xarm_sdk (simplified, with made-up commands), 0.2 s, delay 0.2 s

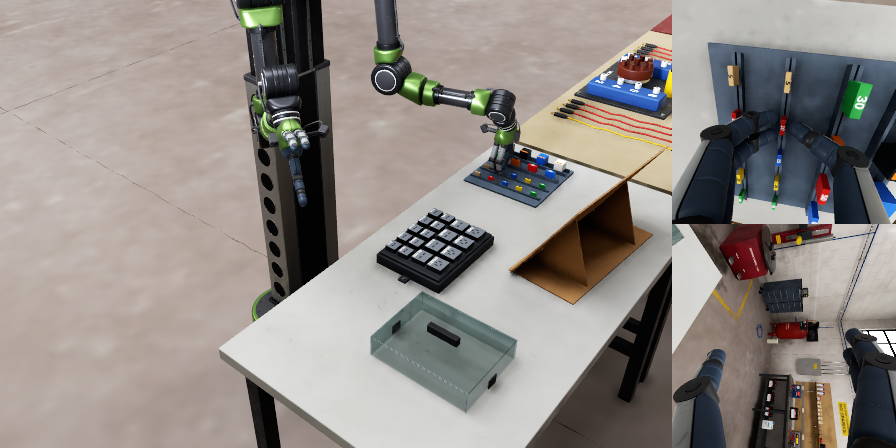R 504 -468 1259, 85 -49 -17, 15 -8 99, 126, tips 0 -75 146, 12 74 147, -12 74 147. L 415 397 854, 1 -10 -99, -11 99 -11, 13, tips 0 15 144, 12 -15 146, -12 -15 146. Base. Camera 1425 -1189 1966, -61 54 -58, 68 73 -4
right.set_servo_cartesian([504.1, -468.2, 1258.7, 99.8, 0.1, 60.0])
right.set_gripper_position(850)
right.move_thumb(0.0, -74.9, 145.6)
right.move_index(11.5, 73.7, 146.7)
right.move_middle(-11.5, 73.7, 146.7)
left.set_servo_cartesian([414.6, 397.3, 854.0, -174.0, 0.1, -173.6])
left.set_gripper_position(87)
left.move_thumb(0.0, 14.9, 143.7)
left.move_index(11.5, -15.1, 145.6)
left.move_middle(-11.5, -15.1, 145.6)
base.move(0.0, 0.0, 0.0)

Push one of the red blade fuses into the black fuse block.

right.set_servo_cartesian([503.8, -468.3, 1258.8, 99.9, 0.2, 60.0])
right.move_thumb(0.0, -74.8, 145.6)
right.move_index(11.5, 73.6, 146.8)
right.move_middle(-11.5, 73.6, 146.8)
left.set_servo_cartesian([414.7, 396.7, 853.2, -174.0, 0.1, -173.6])
left.set_gripper_position(96)
left.move_thumb(0.0, 16.9, 145.7)
left.move_index(11.5, -16.2, 147.1)
left.move_middle(-11.5, -16.2, 147.1)
